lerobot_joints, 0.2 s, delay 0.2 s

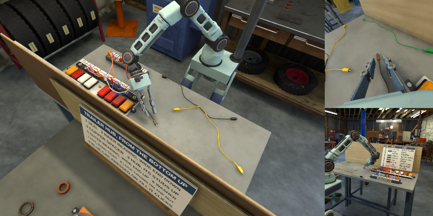R joints 26 39 -4 94 62 67 53, 603 -66 51, 38 69 -62, 88 -48 0, 28. Torso joints 249. Base. Camera 1034 275 836, -50 -31 -81, -56 83 3
{"j1.pos": 26.4, "j2.pos": 38.7, "j3.pos": -3.7, "j4.pos": 93.6, "j5.pos": 61.6, "j6.pos": 67.0, "j7.pos": 53.3, "grip.pos": 20, "t1.pos": 249.3, "forward.pos": 0.0, "left.pos": 0.0, "turn_left.pos": 0.0}

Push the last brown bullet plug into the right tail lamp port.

{"j1.pos": 24.7, "j2.pos": 40.9, "j3.pos": -2.5, "j4.pos": 93.3, "j5.pos": 62.5, "j6.pos": 64.8, "j7.pos": 52.3, "grip.pos": 20, "t1.pos": 249.3, "forward.pos": 0.1, "left.pos": 0.0, "turn_left.pos": 0.0}
